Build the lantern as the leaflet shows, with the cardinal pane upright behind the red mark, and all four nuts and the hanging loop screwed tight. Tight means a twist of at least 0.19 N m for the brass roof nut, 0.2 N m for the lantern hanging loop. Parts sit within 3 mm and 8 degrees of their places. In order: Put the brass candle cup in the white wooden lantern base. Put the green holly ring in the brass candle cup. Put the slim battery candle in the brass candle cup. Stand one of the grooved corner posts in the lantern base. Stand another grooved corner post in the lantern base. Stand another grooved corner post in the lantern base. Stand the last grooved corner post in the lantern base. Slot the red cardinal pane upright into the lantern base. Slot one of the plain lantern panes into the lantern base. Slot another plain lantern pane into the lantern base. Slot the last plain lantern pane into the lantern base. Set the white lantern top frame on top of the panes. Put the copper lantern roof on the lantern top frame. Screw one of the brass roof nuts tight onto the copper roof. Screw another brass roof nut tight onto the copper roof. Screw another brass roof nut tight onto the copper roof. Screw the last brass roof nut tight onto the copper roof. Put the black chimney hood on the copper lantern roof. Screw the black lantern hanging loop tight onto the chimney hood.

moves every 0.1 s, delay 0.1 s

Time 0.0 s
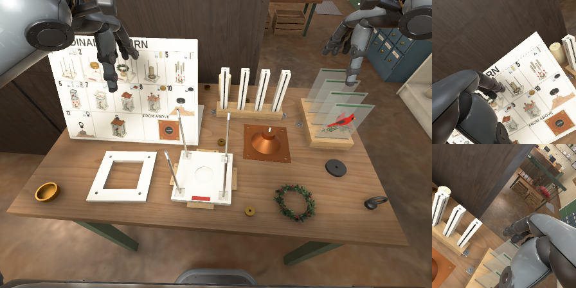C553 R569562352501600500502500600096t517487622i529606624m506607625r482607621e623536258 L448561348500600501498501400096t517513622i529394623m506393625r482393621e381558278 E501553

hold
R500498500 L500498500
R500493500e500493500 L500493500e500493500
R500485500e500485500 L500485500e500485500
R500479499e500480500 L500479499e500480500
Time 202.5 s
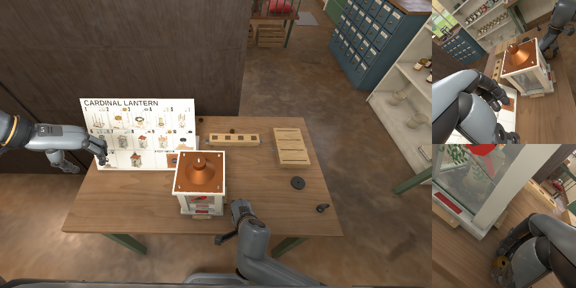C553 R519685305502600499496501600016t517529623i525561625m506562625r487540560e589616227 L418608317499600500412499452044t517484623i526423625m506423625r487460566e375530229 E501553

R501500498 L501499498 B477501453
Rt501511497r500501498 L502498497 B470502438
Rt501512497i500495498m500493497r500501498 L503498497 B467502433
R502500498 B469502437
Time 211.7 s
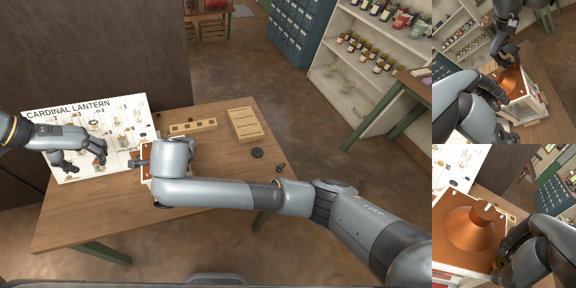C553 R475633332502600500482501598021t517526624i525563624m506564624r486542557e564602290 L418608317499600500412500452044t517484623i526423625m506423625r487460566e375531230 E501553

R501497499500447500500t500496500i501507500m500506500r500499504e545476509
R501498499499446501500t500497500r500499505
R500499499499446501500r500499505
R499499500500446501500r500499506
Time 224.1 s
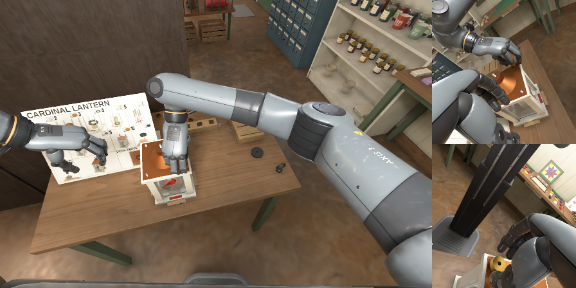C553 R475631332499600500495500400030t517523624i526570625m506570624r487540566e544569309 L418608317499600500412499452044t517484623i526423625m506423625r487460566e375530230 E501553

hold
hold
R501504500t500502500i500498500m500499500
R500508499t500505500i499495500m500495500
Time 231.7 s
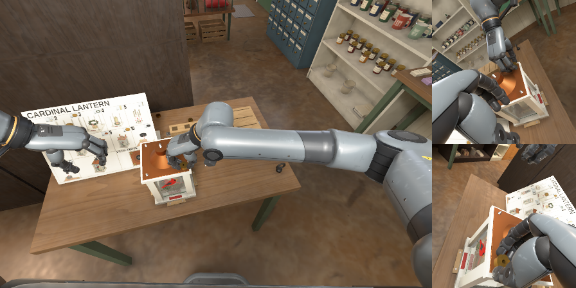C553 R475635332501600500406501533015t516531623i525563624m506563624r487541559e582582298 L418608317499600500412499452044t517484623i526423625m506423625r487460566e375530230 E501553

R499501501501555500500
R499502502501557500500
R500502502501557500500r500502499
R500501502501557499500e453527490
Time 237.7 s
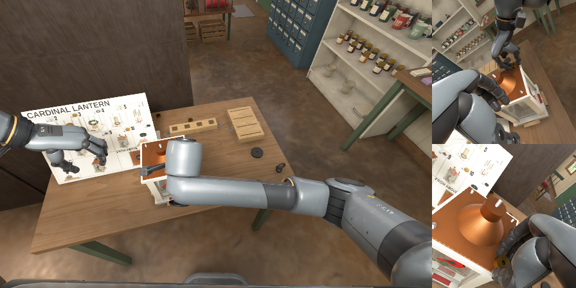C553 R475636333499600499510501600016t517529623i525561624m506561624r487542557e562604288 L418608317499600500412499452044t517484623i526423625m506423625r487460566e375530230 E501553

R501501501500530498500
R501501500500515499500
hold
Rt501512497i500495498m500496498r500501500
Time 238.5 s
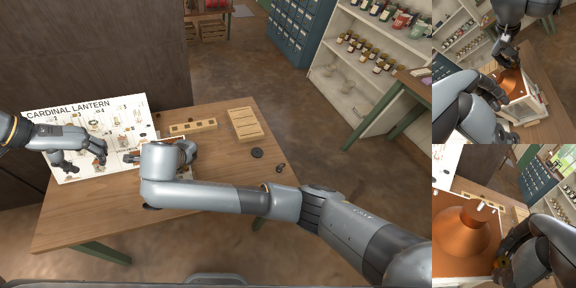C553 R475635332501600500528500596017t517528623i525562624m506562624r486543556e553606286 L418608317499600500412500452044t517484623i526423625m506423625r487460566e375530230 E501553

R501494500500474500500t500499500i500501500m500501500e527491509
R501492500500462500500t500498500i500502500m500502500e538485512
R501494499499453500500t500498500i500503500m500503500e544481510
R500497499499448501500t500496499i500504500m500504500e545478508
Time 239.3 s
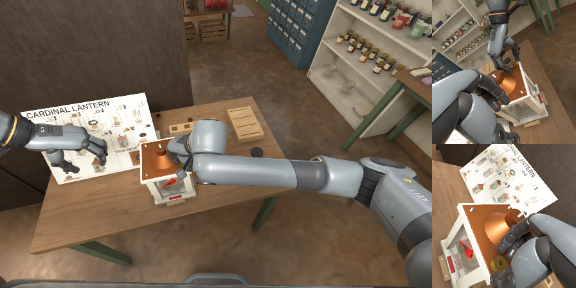C553 R475633332502600501413501550029t517523623i526569624m506569624r487541561e581587295 L418608317499600500412499452044t517484623i526423625m506423625r487460566e375530230 E501553

R500499501499449501500m500501500r500499505
R500499501499451501500
R500499501499451501500r500500502
R499498500499449501500
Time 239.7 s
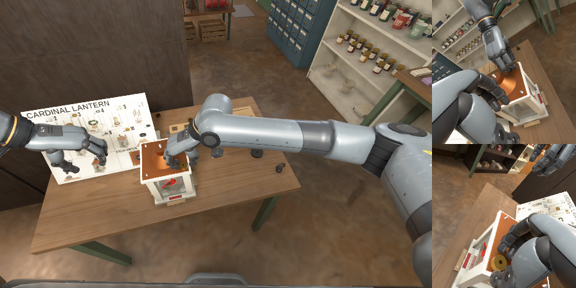C553 R475633333501600501403501478030t517524623i526570624m506570624r487540566e577574304 L418608317499600500412499452044t517484623i526423625m506423625r487460566e375530230 E501553

R498498499499447500500
R498498499499446500500
R499499499499446500500
R499499499499448500500
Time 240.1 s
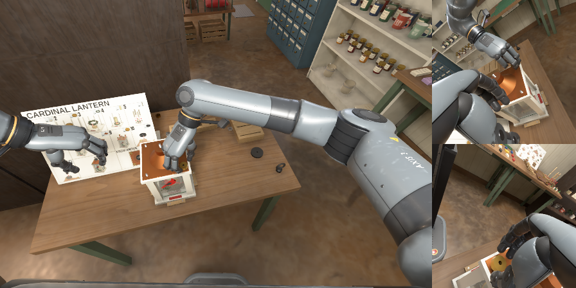C553 R475632332499600501456500410030t517524623i526570624m506570624r487540566e558572309 L418608317499600500412499452044t517484623i526423625m506423625r487460566e375530230 E501553

R499499499499455499500
R500499499499465499500
R500499499500481499500
hold
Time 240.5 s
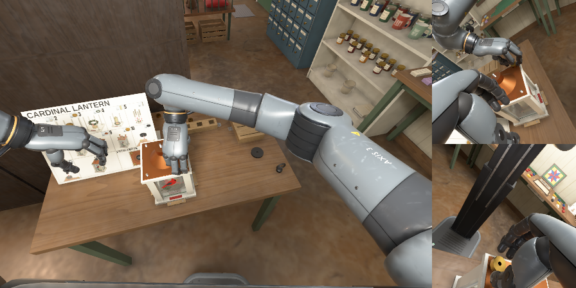C553 R475632332499600500496499400030t517524623i526570624m506570624r487540566e543570309 L418608317499600500412499452044t517484623i526423625m506423625r487460566e375530230 E501553

R501500499
R501500500500500500500
hold
hold
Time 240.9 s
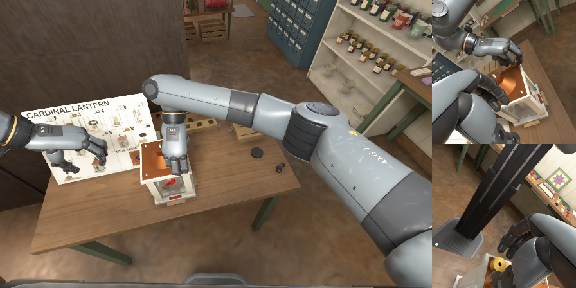C553 R475632332499600500496500400030t517524623i526570624m506570624r487540566e542569309 L418608317499600500412499452044t517484623i526423625m506423625r487460566e375530230 E501553

R500500499
hold
R501503500t500504500i500496500m500496500
R501506499
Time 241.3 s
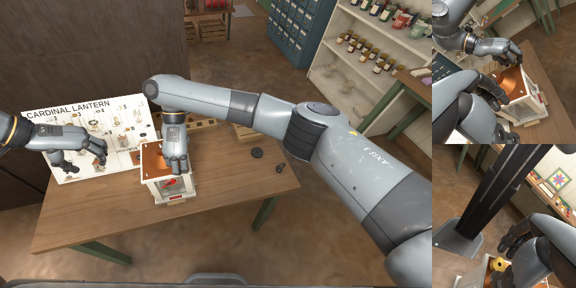C553 R475632332499600500496500400029t517524623i526569624m506569624r487540566e543570309 L418608317499600500412499452044t517484623i526423625m506423625r487460566e375530230 E501553

R500507499i500496500m500496500
R500504500t500503500i500496500m500496500
R500502500500502500500t500498500i500496500m500496500
R500501500500504500500i500496500m500496500
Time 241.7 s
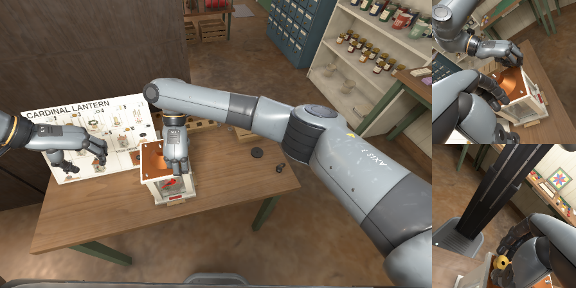C553 R475635332499600500495499400020t517527623i525564624m506564624r487540566e543571308 L418608317499600500412499452044t517484623i526423625m506423625r487460566e375530230 E501553

R500500499500508500500i500496500m500496500e507498502
R500499500500514500500i500498500m500501500
R500500501500528500500t500506499m500498499
R501501500500544500500t501512498i500496499m500496498r500500497
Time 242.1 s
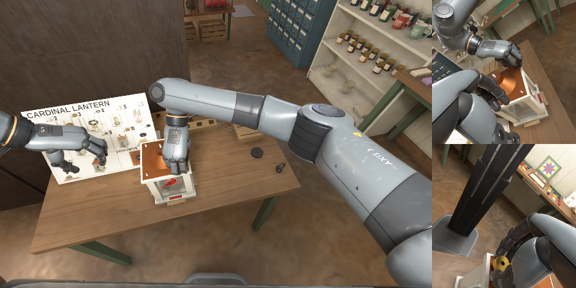C553 R475635332500600500462500407019t517527623i525562625m506563624r487540566e550572309 L418608317499600500412500452044t517484623i526423625m506423625r487460566e375530230 E501553

R501501500500553500500t501516496i499493497m500493497e555509495
R501500500500556500500
R500501500500556500500t502514496i499491497m500492497r500500497
R500501500500553501500t502513497r500500497
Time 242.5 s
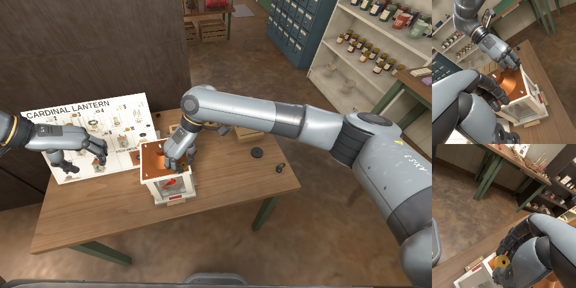C553 R475635332501600500410501456016t516530623i525562624m506562624r487540563e571575306 L418608317499600500412499452044t517484623i526423625m506423625r487460566e375530230 E501553

R500500500501551501500e534518480
R500500500501550501500r500500497
R500501500500550501500e512533477
R500501500500552500500
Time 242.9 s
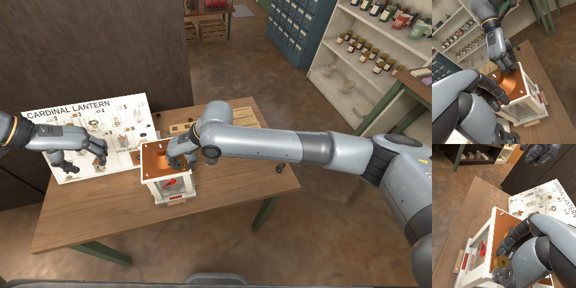C553 R475635332501600499404501529016t516530623i525561624m506562624r487540559e582584297 L418608317499600500412500452044t517484623i526423625m506423625r487460566e375530230 E501553

R500501500501555500500r500501498
R500501501501557500500
R500501501501557499500
R501501501501557499500r500501499e455526489
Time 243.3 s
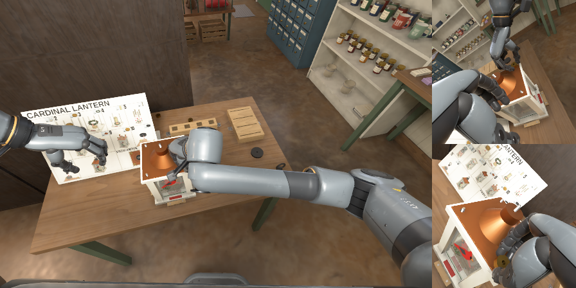C553 R475635332500600499457501590016t516529623i525561624m506561624r487541558e572600289 L418608317499600500412499452044t517484623i526423625m506423625r487460566e375530230 E501553

R501501501501555499500e453515496
R501501501501546499500
R501500500500535498500
R501500500500519498500
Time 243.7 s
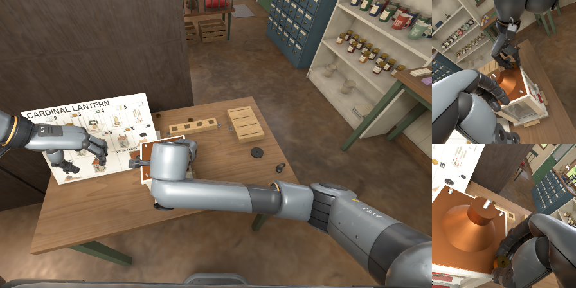C553 R475635332500600499524501597016t516529623i525561624m506561624r487542557e555606286 L418608317499600500412499452044t517484623i526423625m506423625r487460566e375530230 E501553

Rt502512497i499494498m500495498r500501499
Rt502510497
R501501499500500500500i500495499m500496499
hold
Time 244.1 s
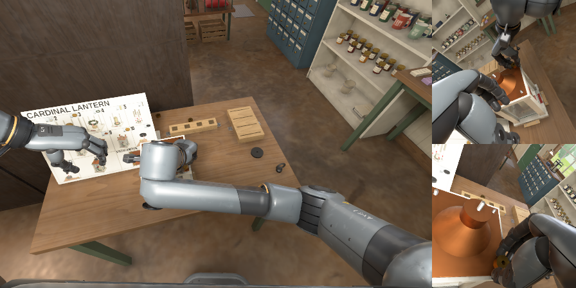C553 R475636332500600500529500596016t517529623i525561625m506561624r486543556e553606286 L418608317499600500412499452044t517484623i526423625m506423625r487460566e375530230 E501553

R501500500t501507499i500496499m500497499
R501499500500498500500t500502500i500498499m500499499
R501498500500492500500t500499500i500500499m500500499
R500495499500479500500t500499500i500501500m500501500e522492508
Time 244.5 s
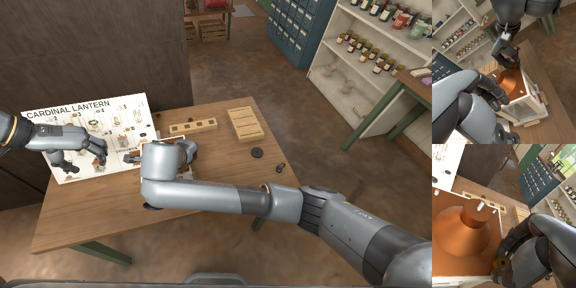C553 R475635332500600499524500597018t517528624i525562625m506562624r486543556e555606286 L418608317499600500412500452044t517484623i526423625m506423625r487460566e375530230 E501553

R500493499500465500500t500498500i500502500m500502500e534487511
R500493499500455500500t500498500i500502500m500502500e543483510
R501496499499449500500t500495500i501506500m500506500r500499502e545480509
R500498499499447501500t500496500r500498506e542475509
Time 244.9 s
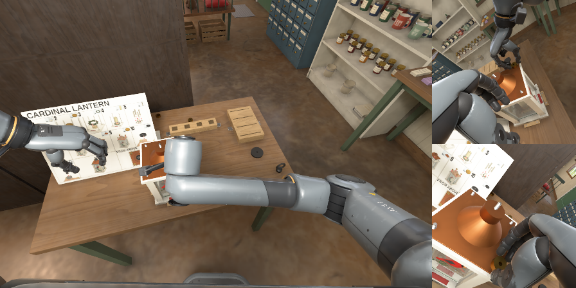C553 R475633332502600499453501588026t517524624i525566625m506567624r486542557e571599291 L418608317499600500412499452044t517484623i526423625m506423625r487460566e375530230 E501553

R500499499500446501500t500498500i500505500m500505500r500498508
R500499500500446501500r500498507
R501499500499447501500r500499505
R501499501499449501500r500500503
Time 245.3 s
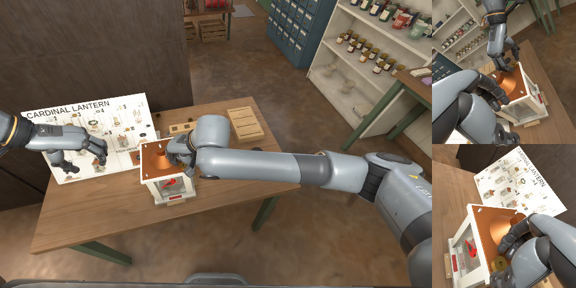C553 R475633332502600500407501537030t517523623i526570625m506570624r487540565e582584297 L418608317499600500412499452044t517484623i526423625m506423625r487460566e375530230 E501553

R500499501499451501500
R500499501499451501500
R499498500499449501500
R499498499499448500500
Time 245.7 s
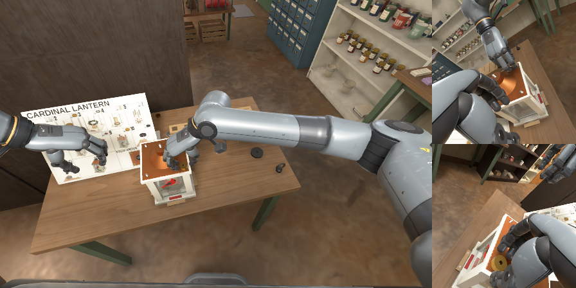C553 R475632332500600501411501455030t517523623i526570625m506570624r487540566e575574305 L418608317499600500412499452044t517484623i526423625m506423625r487460566e375530230 E501553

R499499499499447500500
R499499500499446500500
R499499500499446499500
R499499499499453499500
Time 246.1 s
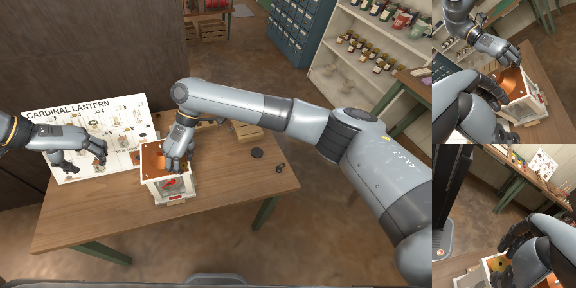C553 R475632332499600500460500408030t517523623i526570625m506570624r487540566e554572309 L418608317499600500412499452044t517484623i526423625m506423625r487460566e375530230 E501553

R499499499499462499500
R500499499500476499500
hold
hold
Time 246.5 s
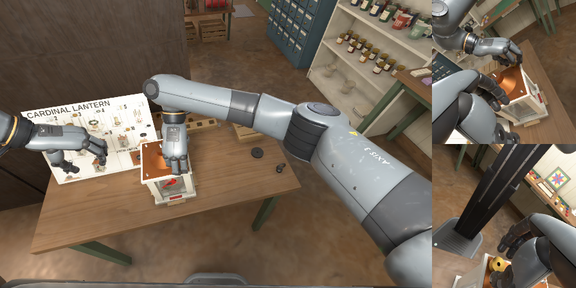C553 R475632332499600500497500400030t517523623i526570625m506570624r487540566e543570309 L418608317499600500412499452044t517484623i526423625m506423625r487460566e375530230 E501553

hold
R501504500t500501500i500499500m500499500
R501508500t500505500i500496500m500496500
R501507500
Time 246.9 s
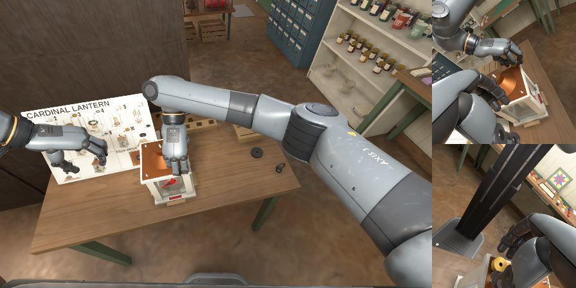C553 R475634332500600500496500400028t517524623i526569625m506569624r487540566e542570309 L418608317499600500412499452044t517484623i526423625m506423625r487460566e375530230 E501553

R501503500500501500500i500495500m500496500
R500501500500503500500t500504500i500495500m500495500
R500500500500505500500i500495500
R500500500500510500500t499499500i500495500m500495500
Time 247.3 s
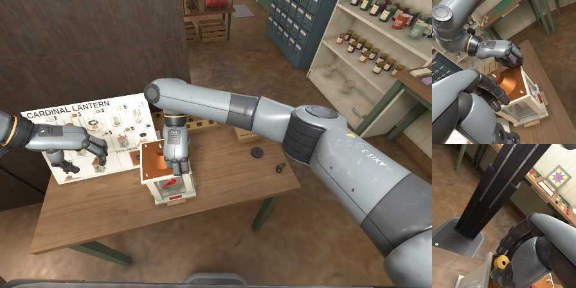C553 R475635332500600500492500400019t517529624i525563625m506564625r487540566e543571308 L418608317499600500412499452044t517484623i526423625m506423625r487460566e375530230 E501553

R500500500500519500500i500495500m500501500e520502501
R500501500500535501500t500504499i500499499m500498499
R501501500500549500500t501511498i500496499m500496498r500500498e552509497
R501500501500555500500t502517496i500494497m500492497r500500497
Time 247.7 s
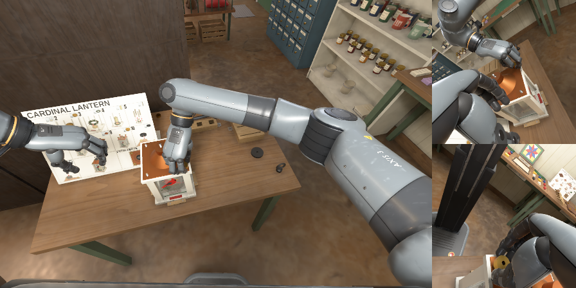C553 R475635332501600500438501422017t516530623i525562625m506564625r487540565e557573308 L418608317499600500412500452044t517484623i526423625m506423625r487460566e375530230 E501553

R500500500500556501500i499492498
R500501500500554501500i499491497m500491497r500500497
R500501501501552501500r500500497
R500501501501550500500
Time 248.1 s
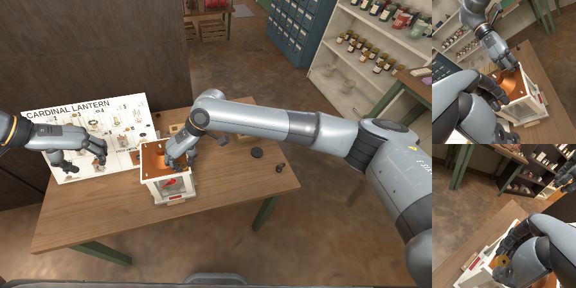C553 R475635332501600500402501480015t517531623i525562625m506563625r487541562e577576304 L418608318499600500412500452044t517484623i526423625m506423625r487460566e375531230 E501553

R500501501500548501500m500492497r500500497
R500501501500549501500
R500501501501552500500
R500501501501552500500r500501498
